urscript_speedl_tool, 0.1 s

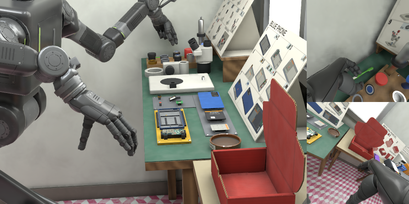R -126 460 973, 0 100 0, 99 0 -15, 96, tips 15 -12 123, 21 106 124, 4 106 125, -13 107 122, -28 104 102. L 66 491 2094, 33 91 -26, -22 -19 -96, 22, tips 15 -29 124, 23 -65 126, 6 -66 125, -10 -40 66, -21 -39 59. Base. Camera 1329, -2 35 94, 100 5 0

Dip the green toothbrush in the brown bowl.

speedl(in_tool([0.002, 0.004, 0.001, 0.00, 0.00, 0.00]), a=5) # right
rq_move(0) # right
set_thumb([0.000, 0.000, 0.000]) # right
set_index([0.000, 0.000, 0.000]) # right
set_middle([0.000, 0.000, 0.000]) # right
set_ring([0.000, 0.000, 0.000]) # right
set_little([0.000, 0.000, 0.000]) # right
speedl(in_tool([0.103, -0.086, 0.115, 0.00, 0.00, 0.00]), a=5) # left
rq_move(197) # left
set_thumb([0.000, 0.000, 0.000]) # left
set_index([0.000, 0.000, 0.000]) # left
set_middle([0.000, 0.000, 0.000]) # left
set_ring([0.000, 0.000, 0.000]) # left
set_little([0.000, 0.000, 0.000]) # left
set_base([0.000, 0.000, 0.00])
